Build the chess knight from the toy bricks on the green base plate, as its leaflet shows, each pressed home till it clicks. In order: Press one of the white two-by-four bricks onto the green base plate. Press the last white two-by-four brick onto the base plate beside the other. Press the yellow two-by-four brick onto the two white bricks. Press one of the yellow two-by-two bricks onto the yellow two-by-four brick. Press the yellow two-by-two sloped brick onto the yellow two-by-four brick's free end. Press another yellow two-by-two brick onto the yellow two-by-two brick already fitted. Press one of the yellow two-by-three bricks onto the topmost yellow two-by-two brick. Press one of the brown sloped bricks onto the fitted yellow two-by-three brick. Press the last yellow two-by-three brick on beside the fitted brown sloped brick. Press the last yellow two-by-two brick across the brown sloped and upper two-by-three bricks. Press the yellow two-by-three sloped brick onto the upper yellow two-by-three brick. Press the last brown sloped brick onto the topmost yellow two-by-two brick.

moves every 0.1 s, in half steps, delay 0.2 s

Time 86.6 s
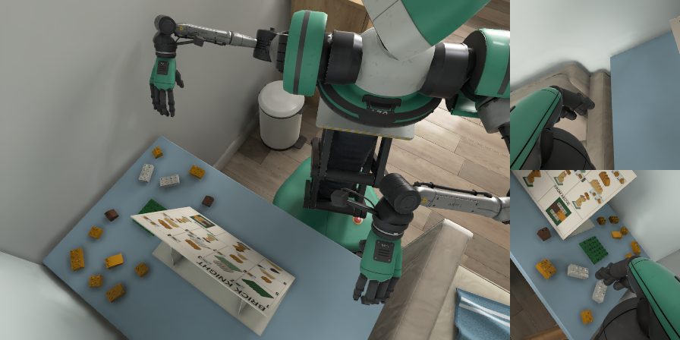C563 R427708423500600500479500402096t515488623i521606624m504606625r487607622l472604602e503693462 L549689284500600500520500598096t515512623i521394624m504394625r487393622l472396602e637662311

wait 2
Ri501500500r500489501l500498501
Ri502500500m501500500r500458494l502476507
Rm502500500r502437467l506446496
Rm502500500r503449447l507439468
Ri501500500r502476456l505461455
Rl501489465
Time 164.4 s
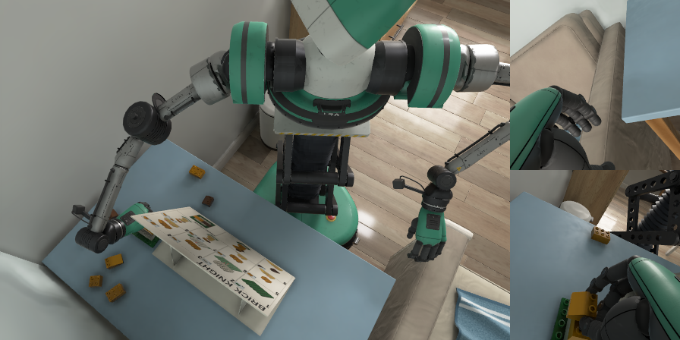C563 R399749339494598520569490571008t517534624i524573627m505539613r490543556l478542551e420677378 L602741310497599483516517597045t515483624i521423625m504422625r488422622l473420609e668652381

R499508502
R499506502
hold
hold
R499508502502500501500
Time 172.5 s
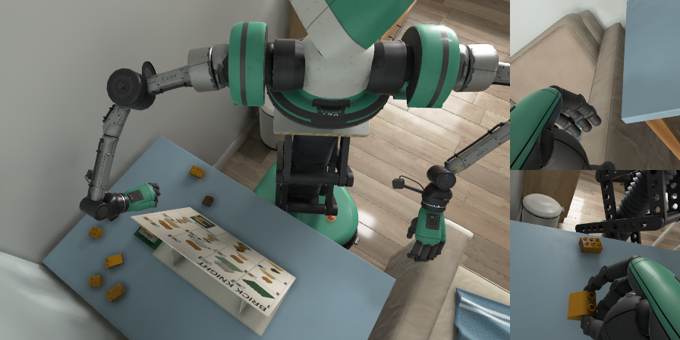C563 R404753361497597525591492541007t516536623i527574628m505540614r490543556l478542551e413662395 L602741310497599483516517597045t515483624i521423625m504422625r488422622l473420609e668652381

R504528518t502520492i495473493m500505504
Rt501515494i495476494m500507505
hold
hold
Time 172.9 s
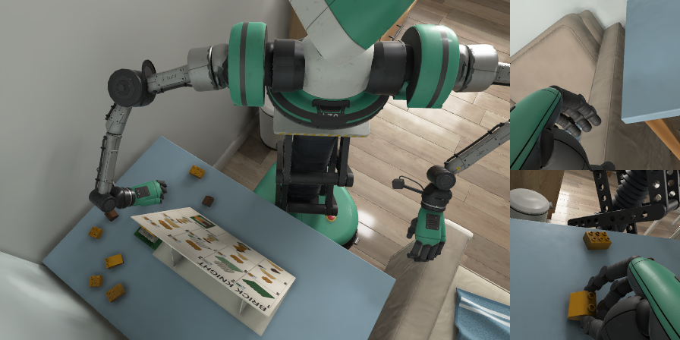C563 R405760365500597525593491535007t516535623i527574628m505540614r490543556l478542551e413664396 L602741310497599483516517597045t515483624i521423625m504422625r488422622l473420609e668652381

hold
hold
Re502506507
Re503512510
Re504516512
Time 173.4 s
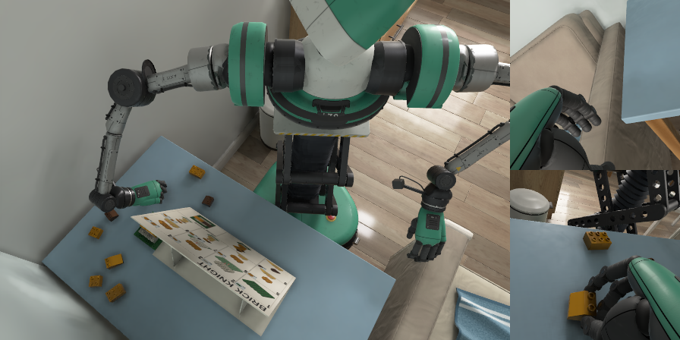C563 R405759365500597525593491535007t516535623i527574628m505540614r490543556l478542551e413664397 L602741310497599483516517597045t515483624i521423625m504422625r488422622l473420609e668652381

Re504518512
Rm500506504e505520515
Re507524515
R502500501e510530520
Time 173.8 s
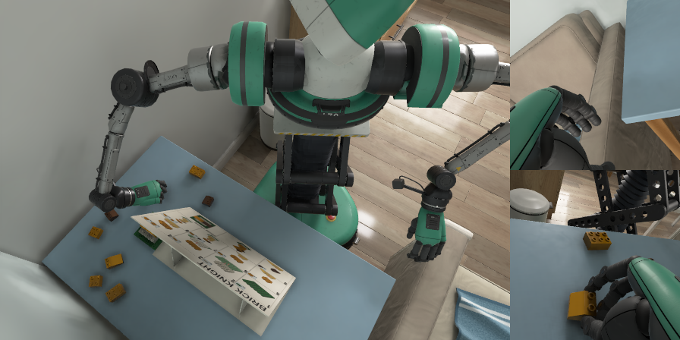C563 R405759365500597525593491535007t516535623i527574628m505540614r490543556l478542551e414668399 L602741310497599483516517597045t515483624i521423625m504422625r488422622l473420609e668652381

Re514536522
Re516538521
Re519542517
R499500502t501517494m500505504e517536512
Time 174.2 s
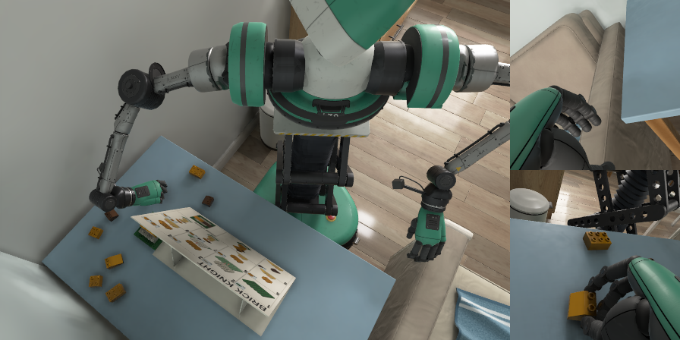C563 R405759365500597525593491535007t516535623i527574628m505540614r490543556l478542551e416675403 L602741310497599483516517597045t515483624i521423625m504422625r488422622l473420609e668652381

R499500502502502501500e509518505
Rt501515495e502504501
hold
hold
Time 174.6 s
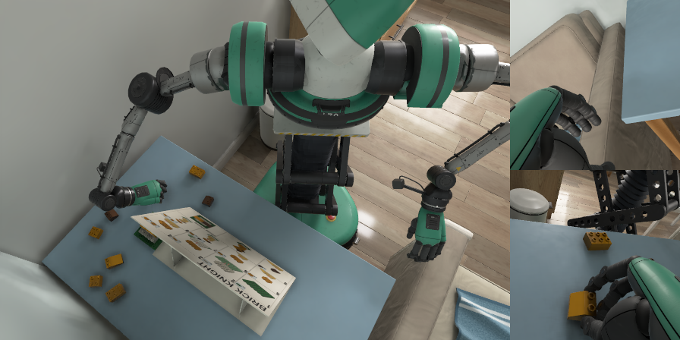C563 R405759365500597526594491534007t516535623i527574628m505540614r490543556l478542551e418680405 L602741310497599483516517597045t515483624i521423625m504422625r488422622l473420609e668652381

hold
R500502500
R500506500500502500500
R500510500
R500510500502502501500
R500510500
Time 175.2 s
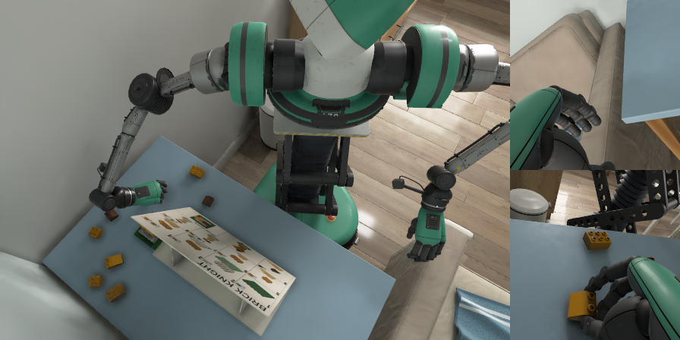C563 R405760365500597526594491533007t516535623i527574628m505540614r490543556l478542551e419681404 L602741310497599483516517597045t515483624i521423625m504422625r488422622l473420609e668652381

R500512500500500500500m500504503
R500498500t502520493i495474494m500503502
hold
Ri495474493
